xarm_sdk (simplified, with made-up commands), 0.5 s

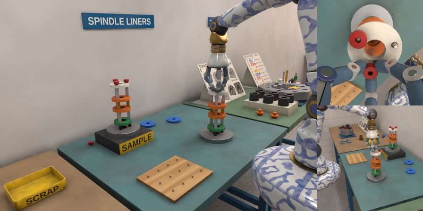R 477 -81 1058, -1 1 -100, -98 -19 0, 16, tips 0 -15 146, 14 8 146, -13 9 147. Base. Camera -78 755 1289, 71 -64 -29, -68 -73 -4
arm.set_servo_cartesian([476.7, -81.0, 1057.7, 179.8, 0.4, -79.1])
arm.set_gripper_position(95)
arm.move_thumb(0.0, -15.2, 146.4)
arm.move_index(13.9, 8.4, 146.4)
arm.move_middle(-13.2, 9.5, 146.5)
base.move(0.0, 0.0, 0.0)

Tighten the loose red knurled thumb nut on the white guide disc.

arm.set_servo_cartesian([476.3, -80.1, 1058.6, 179.9, 0.4, -85.7])
arm.set_gripper_position(7)
arm.move_thumb(0.0, -8.4, 143.6)
arm.move_index(8.5, 4.2, 143.5)
arm.move_middle(-7.0, 3.5, 143.6)
